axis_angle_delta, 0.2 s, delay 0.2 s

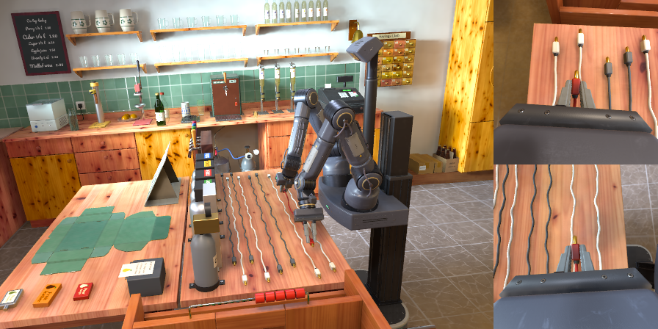R 350 -127 70, 8 -56 -83, -100 -7 -5, 15. L 344 362 62, 4 57 -82, 100 -7 0, 15. Base. Camera 693 1577 823, -9 -94 -33, -99 11 -5

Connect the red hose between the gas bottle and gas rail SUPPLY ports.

right position: 4.1 5.0 7.5; rotation: 0.13 -0.54 0.83 13.5; gripper: 0.0
left position: 4.1 1.8 6.8; rotation: -0.02 0.01 -1.00 12.1; gripper: 0.0
base: 0.0 0.0 0.0
